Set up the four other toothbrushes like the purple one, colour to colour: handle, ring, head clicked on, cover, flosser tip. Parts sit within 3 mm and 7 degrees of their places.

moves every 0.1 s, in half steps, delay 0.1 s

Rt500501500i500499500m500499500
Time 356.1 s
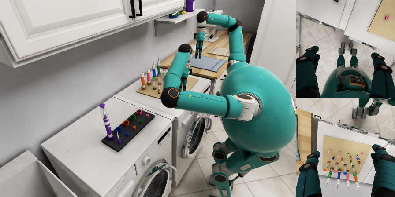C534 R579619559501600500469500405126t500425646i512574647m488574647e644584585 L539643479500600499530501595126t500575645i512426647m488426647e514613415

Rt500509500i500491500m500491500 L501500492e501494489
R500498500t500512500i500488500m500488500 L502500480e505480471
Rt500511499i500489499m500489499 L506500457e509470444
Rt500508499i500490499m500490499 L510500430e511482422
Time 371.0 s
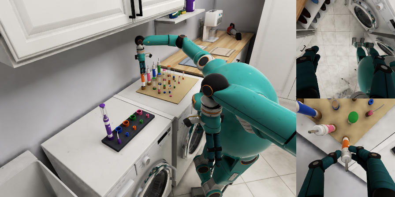C534 R474652570500600500520500402018t500482645i512515646m488519647e549600573 L538626356501600500490500600126t500575645i512426647m488426647e588584304

R495466475
R490460456
R485460430
R481466413499500498500e461500483
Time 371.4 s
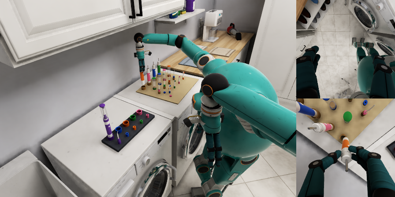C534 R472644563500600500520500402018t500482645i512515646m488519647e545600571 L538626356501600500490501600126t500575645i512426647m488426647e588584304

R480474405e455502480
R479478401497502500500e454512478
R478486400
R478486402498504501500e449502469
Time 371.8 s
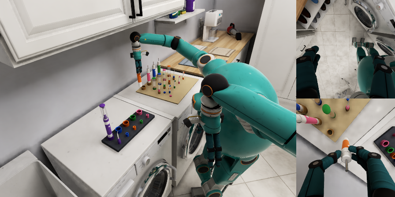C534 R468638542500600500519500402018t500482645i512515646m488519647e534602566 L538626356501600500490501600126t500575645i512426647m488426647e588584304

R478492400498504501500e452496467
R477492398497504503500e449498462
R476494401496506501500e452492459
R478494402496506501500e451492455
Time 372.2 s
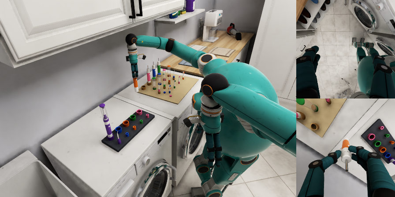C534 R463636519498600499516499401018t500482645i512515646m488519647e523601558 L538626356501600500490501600126t500575645i512426647m488426647e588584304

R479490401497504503500e453486451
R478496400498502501500e453484445
R477496398498502501500
R478498400498502501500
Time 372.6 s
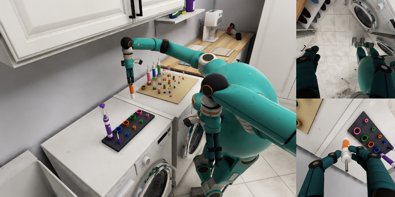C534 R458635497497600498513498401018t500482645i512515646m488519647e512598545 L538626356501600499491501600126t500575645i512426647m488426647e588584304

R478504402498502501500
R476506401
R475514402
R477522408
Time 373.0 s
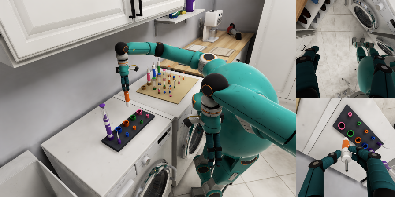C534 R453636475497600498512498401018t500482645i512515646m488519647e502599529 L538626356501600499490501600126t500575645i512426647m488426647e588584304

R482530427
R487536449
R493540472
R497540487
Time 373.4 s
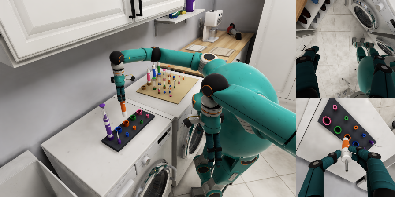C534 R449643461497600498512498401018t500482645i512515646m488519647e498603519 L538626356501600500491501600126t500575645i512426647m488426647e588584304

R499526496
R500512500
hold
hold
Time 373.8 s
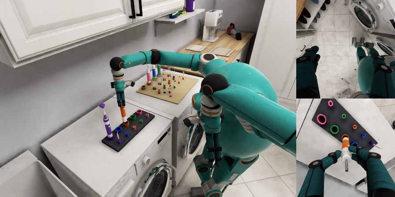C534 R449648460496600498512498401018t500482645i512515646m488519647e498605519 L538626356501600500491500600126t500575645i512426647m488426647e588584304

hold
R503506500
R504510499503500500500
R504514499
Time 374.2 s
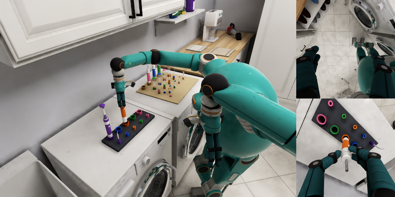C534 R450649460496600498512499401018t500482645i512515646m488519647e498605519 L538626356501600500490500600126t500575645i512426647m488426647e588584304

R503514497500498500500
R503514500500498500500
R501514502
R500518500
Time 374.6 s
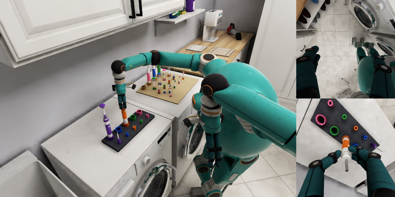C534 R450653460496600499513499401018t500482645i512515646m488519647e498607520 L538626356501600500490500600126t500575645i512426647m488426647e588584304

R500522500t500508497i500496499m500491497
R500520500
R500514500
hold
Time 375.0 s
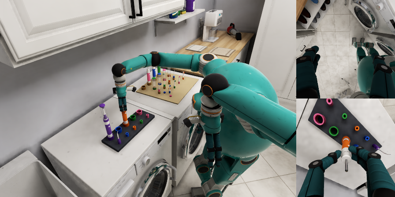C534 R450657460496600499513499401018t500482645i512515646m488518647e498609520 L538626356501600500490500600126t500575645i512426647m488426647e588584304

R500504500
R500504500
hold
Rt500506498i500497499m500493498
Rt500502500i500499500m500498500
Rt500499500i500501500m500501500
R500502500t500498500i500502500m500502500
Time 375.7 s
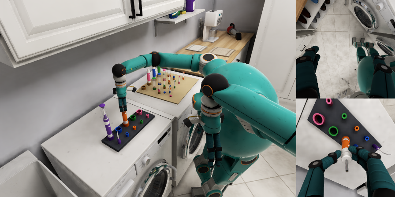C534 R450657459496600498513499401019t500481646i512515646m488519647e498609520 L538626356501600500490500600126t500575645i512426647m488426647e588584304

Rt500497500i500504500m500503500
Rt500496500i500505500m500504500
R500498500t500493500i500510500m500507500 L500500500
R500488500t500494500
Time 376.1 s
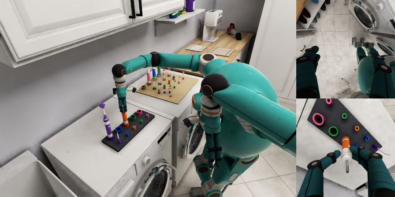C534 R450657459496600499513499401025t500478646i512519646m488522647e498609520 L538626356501600500491500600126t500575645i512426647m488426647e588584304

R500474500m500503500
R500450500
R500432500
R501428502
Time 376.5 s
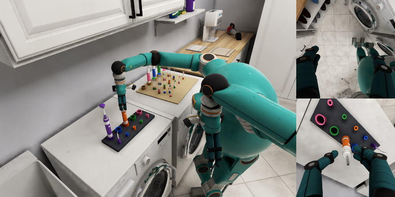C534 R450651459496600498513499401037t500472646i512527646m488527647e498606519 L538626356501600500490500600126t500575645i512426647m488426647e588584304

R506436508
R515448524
R526458545e521468545
R541470567e534466573
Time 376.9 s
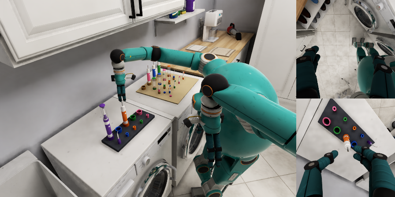C534 R452637462496600499513499401038t500472646i512527646m488527647e499599520 L538626356501600500490500600126t500575645i512426647m488426647e588584304

R554474582
R559486591
R557488593
R556498594500500497500
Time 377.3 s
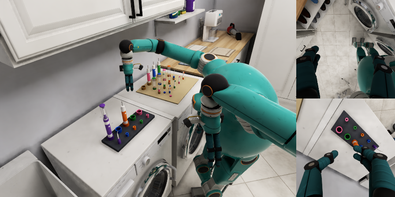C534 R464631482495600499513499401038t500472646i512527646m488527647e512594543 L538626356501600500491500600126t500575645i512426647m488426647e588584304

R556500594
R554504595
R551508598503500497500
R548510597
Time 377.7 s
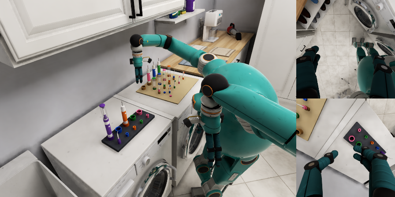C534 R476632503496600499513499401038t500472646i512527646m488527647e529593560 L538626356501600500490500600126t500575645i512426647m488426647e588584304

R544512598
R535516600500500497500
R526516605
R513514608503502497500
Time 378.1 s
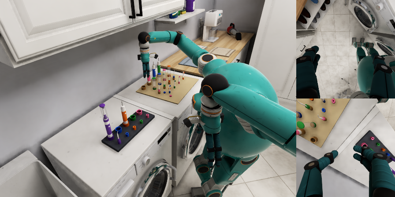C534 R484634522498600499513499401038t500472646i512527646m488527647e544592568 L538626356501600500490500600126t500575645i512426647m488426647e588584304

R503510608
R496502609502500499500
R494496610
R498494609
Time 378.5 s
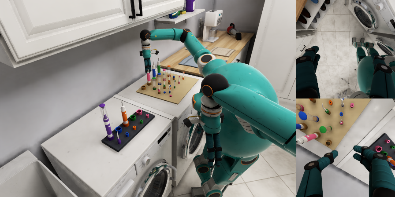C534 R485636549500600499512499401038t500472646i512527646m488527647e557590572 L538626356501600500490500600126t500575645i512426647m488426647e588584304

R500492611
R501492610503500500500
R502496607
R502506591
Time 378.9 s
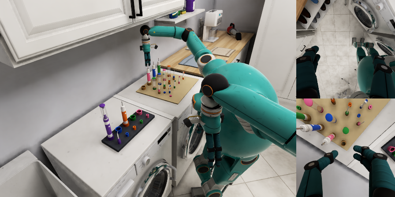C534 R485635574500600499512499401038t500472646i512527646m488527647e559590573 L538626356501600500490500600126t500575645i512426647m488426647e588584304

R502516573
R502524547503500500500
R500528523
R499522508
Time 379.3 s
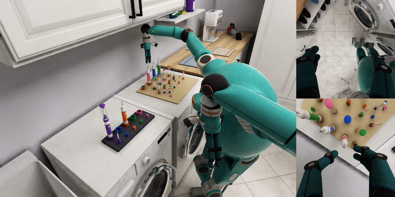C534 R485639588500600499512499401038t500472646i512527646m488527647e559591573 L538626356501600500490500600126t500575645i512426647m488426647e588584304

R500512503
R500506500
R499504498
R499504498
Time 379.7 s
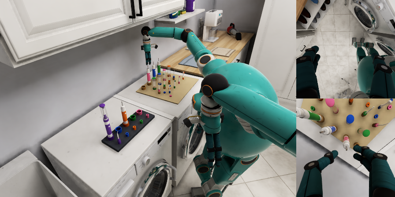C534 R485642588500600500512500401038t500472646i512527646m488527647e559591573 L538626356501600500490500600126t500575645i512426647m488426647e588584304

hold
hold
hold
R502510499
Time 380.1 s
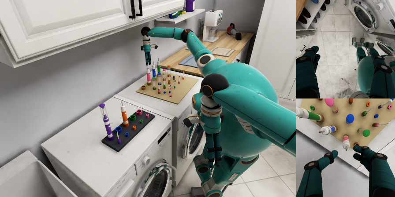C534 R485642588500600500512500401038t500472646i512527646m488527647e559591573 L538626356501600500490500600126t500575645i512426647m488426647e588584304

R500524497
R499544498
R498560501
R500562500
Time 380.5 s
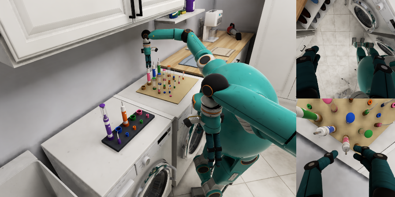C534 R485651588500600500512500401038t500472646i512527646m488527647e559592573 L538626356501600500491500600126t500575645i512426647m488426647e588584304

R500552500
R500534500
R500518500
R500508500
